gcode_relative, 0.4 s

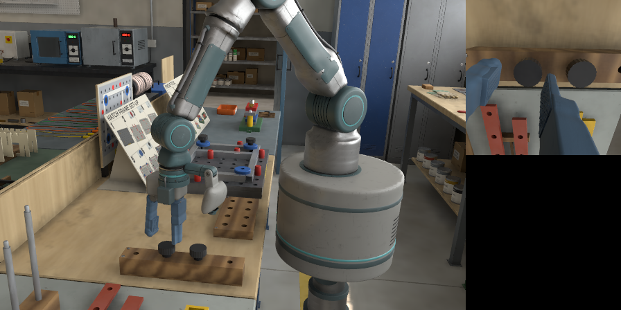R 282 428 103, 0 0 -100, -100 -4 0, 52. Base. Camera -217 1200 598, 40 -86 -31, -90 -43 2

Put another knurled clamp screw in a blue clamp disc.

G91 G1 X2.7 Y0.4 Z-28.8 A-0.1 B-0.4 C0.0 S28.5
